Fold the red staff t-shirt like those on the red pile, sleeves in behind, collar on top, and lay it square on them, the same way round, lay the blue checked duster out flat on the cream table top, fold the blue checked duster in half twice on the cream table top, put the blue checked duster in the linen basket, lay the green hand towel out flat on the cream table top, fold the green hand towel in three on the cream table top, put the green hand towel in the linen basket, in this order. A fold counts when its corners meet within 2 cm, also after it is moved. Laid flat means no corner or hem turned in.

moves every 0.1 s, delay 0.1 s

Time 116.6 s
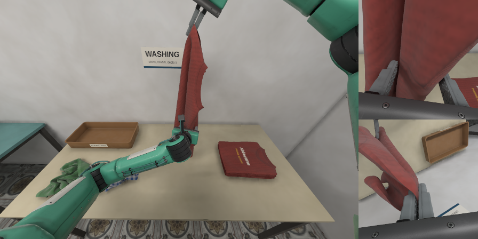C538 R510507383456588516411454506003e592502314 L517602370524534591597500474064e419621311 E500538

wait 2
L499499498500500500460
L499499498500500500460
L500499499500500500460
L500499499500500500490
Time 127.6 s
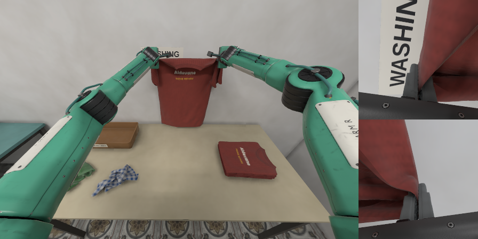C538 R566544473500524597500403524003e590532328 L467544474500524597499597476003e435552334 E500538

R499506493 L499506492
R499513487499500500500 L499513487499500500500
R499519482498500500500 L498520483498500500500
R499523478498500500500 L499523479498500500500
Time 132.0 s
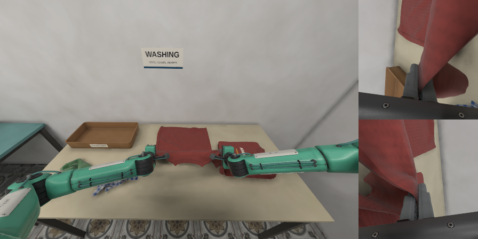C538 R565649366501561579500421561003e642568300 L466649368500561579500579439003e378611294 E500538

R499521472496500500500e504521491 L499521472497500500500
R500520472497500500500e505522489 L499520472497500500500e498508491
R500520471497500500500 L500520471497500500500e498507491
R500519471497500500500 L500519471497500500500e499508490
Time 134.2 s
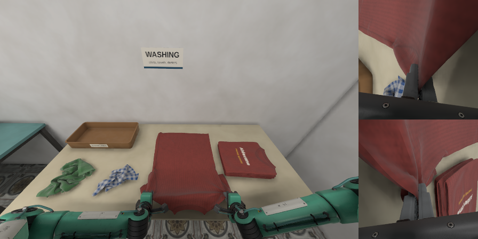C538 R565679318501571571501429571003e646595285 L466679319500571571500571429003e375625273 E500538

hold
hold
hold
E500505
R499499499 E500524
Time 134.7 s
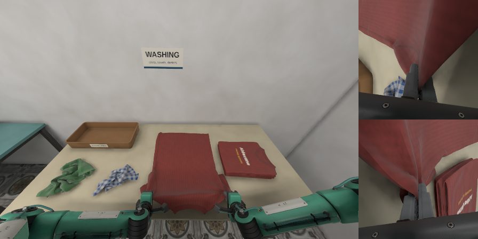C538 R565679319501571571501429571003e646595285 L466679320500571571500571429003e375625273 E500538

E500549
E500566
E500561
hold
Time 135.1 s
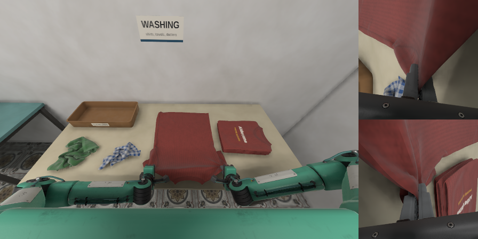C549 R565675321501571571501429571003e646591288 L466676322500571571500571429003e375622276 E500549

hold
R500499499
hold
hold
hold
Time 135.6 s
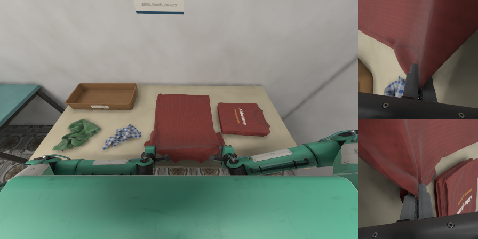C555 R565674323501571571501429571003e646590289 L466674323500571571500571429003e375620277 E500555

hold
R500504498 L500504498
R500509498 L500509497
R500514497 L500514496
R500518496 L500518496
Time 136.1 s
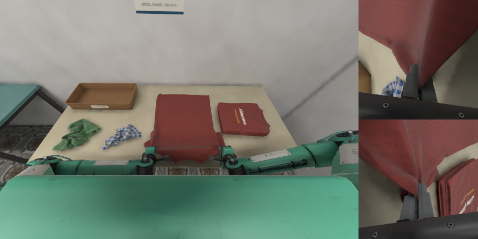C555 R565677322501571571501429571003e645591289 L466677323500570571500571430003e375621277 E500555

R499520496 L500520496e503504500
R499520496e493510504 L499519496
R500518496e493508504 L499518497
R500516497 L499517496
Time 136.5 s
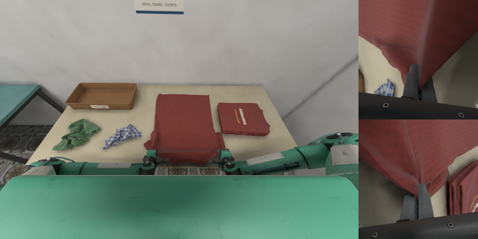C555 R565684321501571571501429571003e643596290 L466684322500570571500571430003e377623276 E500555

R500513497 L500513496
R500509497 L500509497
R500504498 L499505499
L500501499
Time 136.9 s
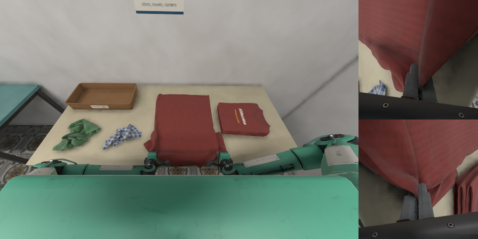C555 R565691320501571571501429571003e641599290 L466691321500571571500571429003e378625274 E500555

hold
L500499499
R500500499500500500519 L500499499500500500519
hold
hold
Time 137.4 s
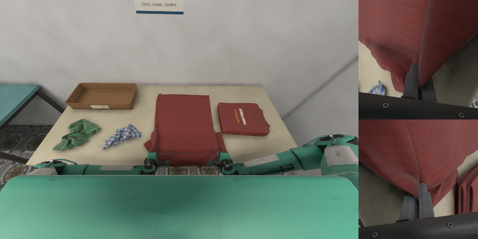C555 R565691320501571571501429571013e641599290 L466691321500571571500571429003e378625274 E500555

hold
hold
hold
R500494494 L499494494
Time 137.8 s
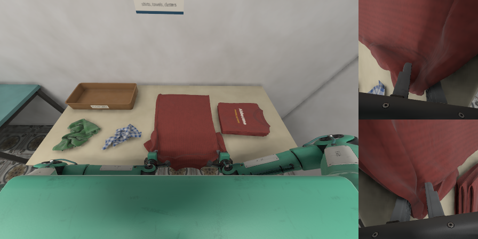C555 R565691320501571571501429571022e641599290 L466691321500571571500571429022e378625274 E500555

R500488488 L499488489
R501482483 L499483483
R502479482500500500500e513496483 L498479482
R506477485497501501500e517490480 L494478485497499499500
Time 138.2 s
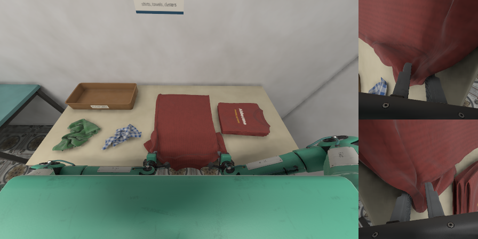C555 R565687316501571571501429571022e643598288 L466687317500571571500571429022e376624273 E500555

R512477491495502502500e518480484 L490478491494497499500
R516477497493503502500 L486477497493496498500
R519478501491504502500 L485478501492496497500
R520478501491504503500 L483478502491496497500
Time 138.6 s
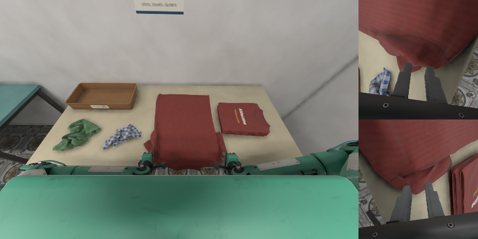C554 R570677312501576565504435576022e650590280 L462677313499576565503565424022e371620272 E500555

R521477501491504503500 L483477502491496498500
R521477501491504503500 L483477502491497498500e484476506
R521477502491504503500 L484478502491497497500e484474506
R520479502492503502500 L484479502491496497500
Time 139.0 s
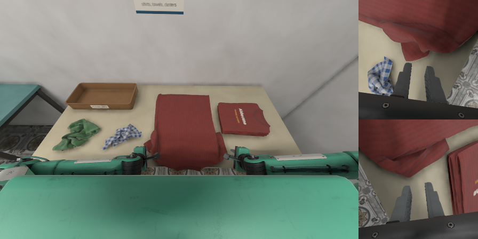C555 R578669313501583556510445583022e659576271 L456669314499583556509556418022e364610273 E500555

R518481501493503502500 L485480502492496498500
R513484500494503502500 L488484501494497499500
R509488500495502502500 L492488500496498499500
R505494500 L496494500498499499500
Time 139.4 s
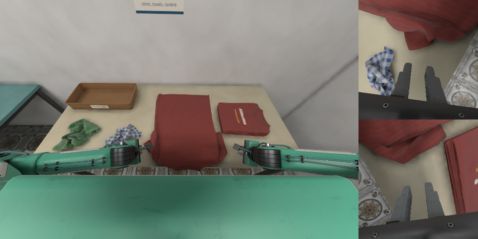C554 R586659314500590544517456588022e663566261 L449659315499590544516544412022e359601274 E500555

L498498500
R500499499
hold
hold
B500503494
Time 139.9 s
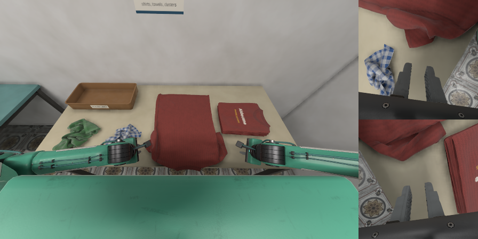C555 R588658314500591542518458589022e664564258 L448658315500590543517542411022e358599273 E500555

B499509484
B498515472
B497520462
B497526452
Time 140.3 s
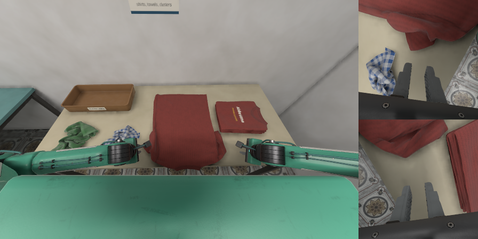C555 R587658314500591542518459589022e663564258 L448658315500590543517542411022e357599273 E500555

B497531443
B497534435
B497537429
B497540425
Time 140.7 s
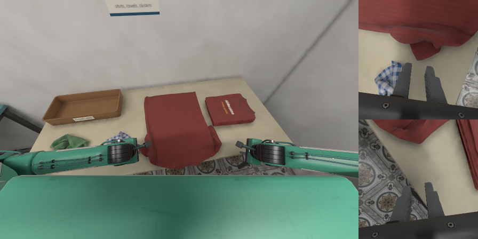C554 R588658314500591542518458589022e664564259 L448658315500590543517542411022e357599273 E500555

B497541422
B497542421
B497541422
B497540425
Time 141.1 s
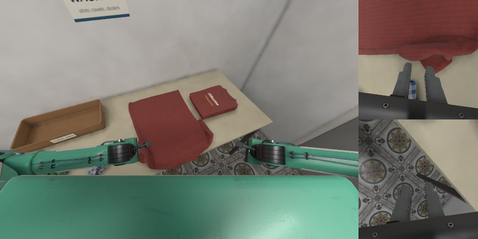C554 R588658314500591542518458589022e664564259 L448658315500590543517542411022e357600274 E500555

B497537429
B497534435
B497530442
B497526451
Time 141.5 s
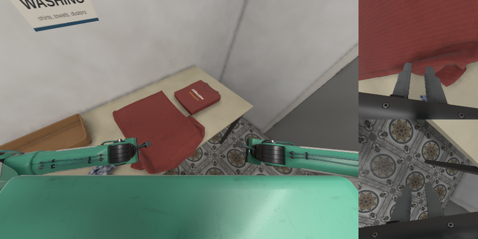C554 R588658314500591542518458589022e664564259 L448658315500590543517542411022e358600274 E500555

B498520461
B498515472
B499509484
hold
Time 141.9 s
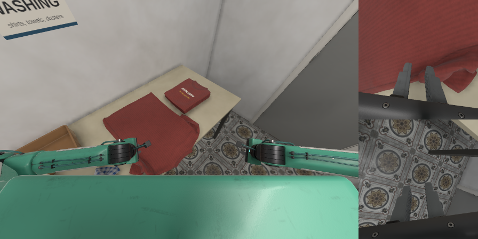C554 R588658314500591542518458589022e664564259 L448658315500590543517542411022e358600273 E500555

hold
B500500500
R500499499 L500498499
Re501504497 Le500504502
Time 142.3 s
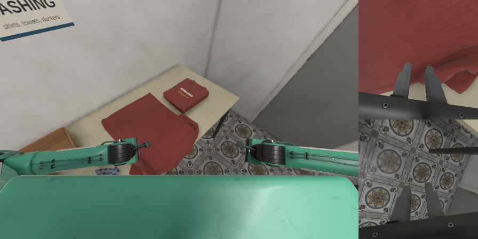C555 R588658314500591542518458589022e663564258 L448658315500590543517542411022e357599273 E500555

R499498499e502508494 L499499499e499508503
Re502509493 L500500499e499511503
R500499499e501508494 Le499509503
Re501506496
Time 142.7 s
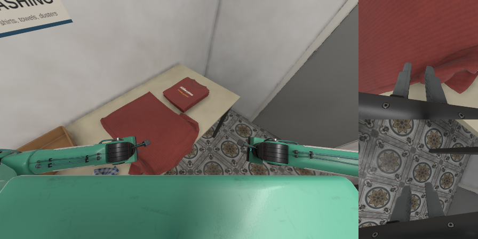C554 R588654314500591542518458589022e664563256 L448654315500590543517542411022e357598274 E500555

hold
hold
hold
hold
hold
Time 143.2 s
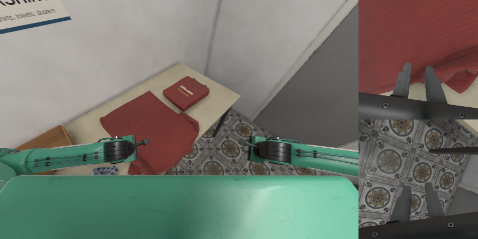C554 R588652314500591542518458589022e665562255 L448652315500590543517542411022e357598274 E500555

R489500500499498501538 L493499503500496499523
R477500501497495502500 L484499507500491498500
R466499502496492503500 L476498512500487498500
R458499503495490504500 L471497515501484498500
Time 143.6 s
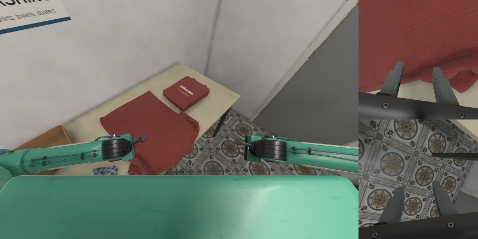C554 R581652315496592540514461591056e663564260 L444652317498591542525542413045e355596273 E500555

R454500503494490505500 L469497516501482497500
R455500503494490505500e482509546 L468497516500482497500
R456500502494490505500e480507545 L468496516500482497500
R455500502494489505500e478507544 L469497516501482497500
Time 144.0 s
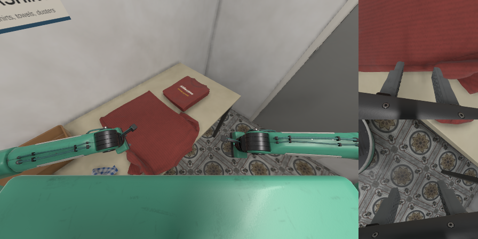C555 R562652316484594530502470595060e658568278 L431650325490591541549540423045e351589268 E500555

R455499502494489505500 L469497515501483497500
R456499502494490505500 L469497515501483497500
R456499502494490505500 L469496515500482497500
R456500502494490505500 L470497515500482497500
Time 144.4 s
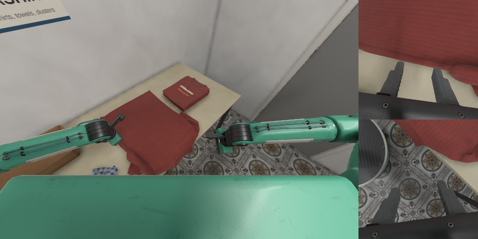C555 R543652317474595518489479597060e648571296 L417649332484591538569538439045e348583264 E500555

R456499502495489505500e468502536 L470497515501482497500
R456499501495489505500e467502534 L470497515501482497500
R457500501494490505500 L470497515500483498500
R457501500494490505500 L471499515500483498500
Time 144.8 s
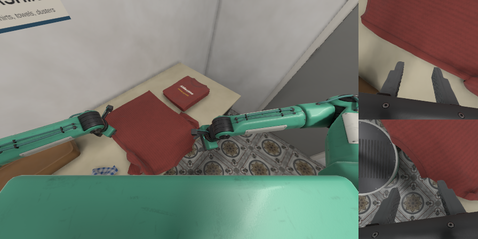C555 R524652318466594505475486596060e634573311 L404648339478592533585534460045e346579262 E500555

R457501498494490505500 L473500516501482497500
R457502496494490504500 L474502516501482497500
R457504495496491503500 L476503517502483497500
R457505494498492502500e458509521 L477505518503483496500
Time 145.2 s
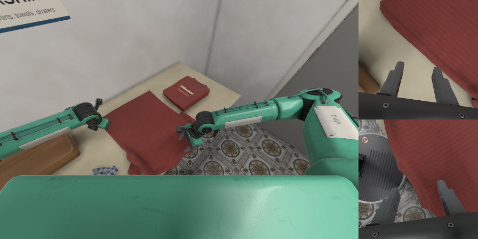C555 R505653317460591491462493592060e619577322 L392649346474593527594531484045e346578262 E500555

R458506493498493501500e456508519 L477506519505483496500
R459508492499493500500 L478508519505483496500
R459509490499493499500 L480510519505484495500
R459509489499493499500 L481511519505484495500
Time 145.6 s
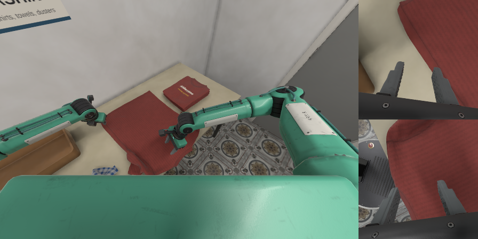C555 R487657314461591484452495587060e600581330 L382653355474593526596524510045e348581263 E500555

R458510487499493500500 L481512520505484496500e505509510
R458511487499494500500 L481513520505484496500
R459510488499494500500 L481512520505483495500
R459510488499493500500e452508501 L481512520505483495500
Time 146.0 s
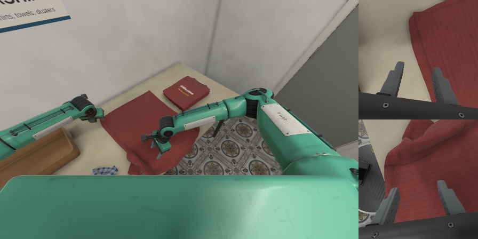C555 R468661309464591478443497582060e580587334 L374659364474593526592516535045e350584267 E500555

R458510487499493500500 L482512520505484496500
R459510488499493499500 L482512520505484496500
R462509488500494499500 L483511519505484496500
R465508489500495500500 L485510517505486496500
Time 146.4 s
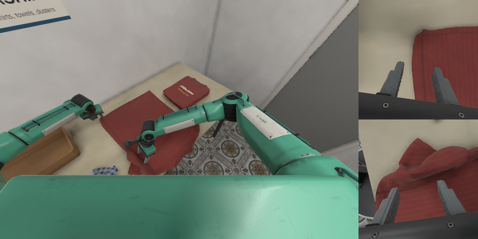C555 R450666304468591473434499576060e560591333 L365665373474593526581506558045e353589271 E500555

R472507491499496500500 L488507513504489497500
R480505493500496500500 L491505509503492498500
R490501496 L496502505502495499500
hold
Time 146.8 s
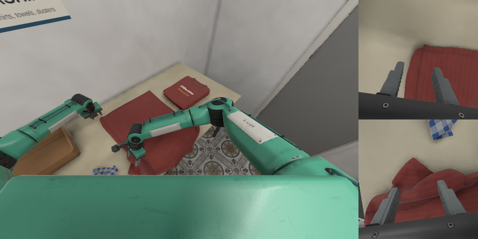C555 R439669301470591471430500571060e546595329 L360669379475593527572500570045e357593275 E500555

hold
hold
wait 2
R502500499 L501498499
L502498499
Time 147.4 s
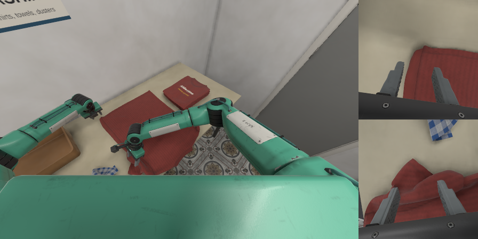C555 R438668301470591471430500571060e545595329 L360669379474593527571499570045e357594275 E500555

hold
hold
hold
R499504496500500500492 L500504500
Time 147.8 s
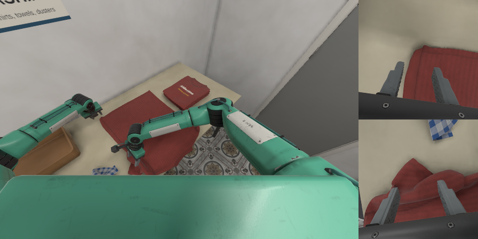C555 R439669301470591471430500571060e545595329 L360669379474593527571500570045e357594275 E500555

R497510493 L499510501
R495517489e490509493 L498516502
R493521487e488511491 L497520503
R492522485e487514489 L497522504
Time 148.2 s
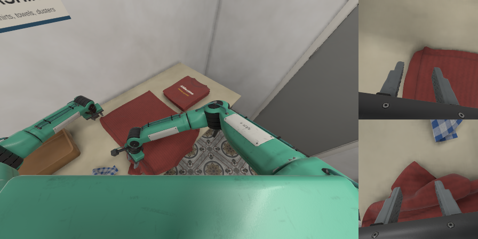C555 R437674297470591471430500571052e543597327 L359674380474593527571499570045e358596276 E500555

R493522486e488515488 L497522504
R493522488e489514488 L497521504
R494521491e489512489 L496520504
R495516493 L496516504
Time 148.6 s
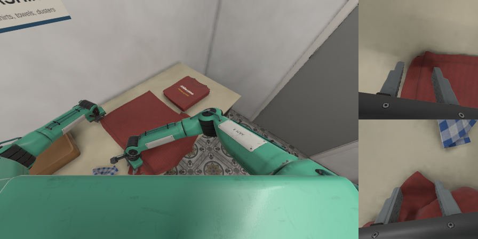C555 R433685292470591471430500571052e538603322 L357685382474593527571500570045e362601280 E500555

R497511495 L498511503
R499506497 L499505501
R501503499500500500500
R501503499
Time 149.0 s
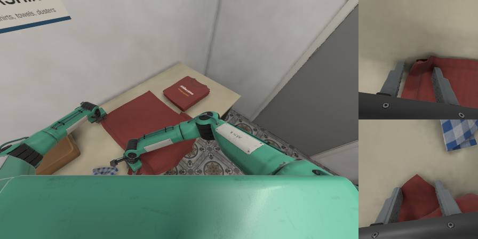C555 R431688291470591471430500571052e535606320 L356688384474593527571499570045e365603282 E500555

hold
R501503499500500500497 L500502499499500501497
hold
L500502498499500501497
